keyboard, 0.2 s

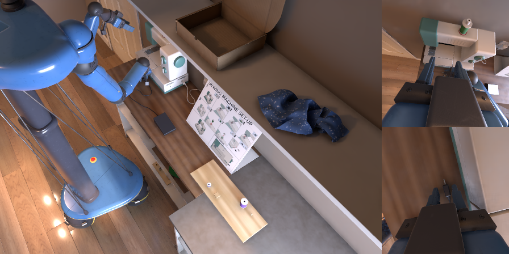R -310 1370 1398, -16 90 40, 88 -5 48, 33. L -343 1008 1435, 58 71 39, 55 0 -83, 50. Base. Camera 2168, 0 81 59, 100 0 0

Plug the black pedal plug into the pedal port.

R> x33
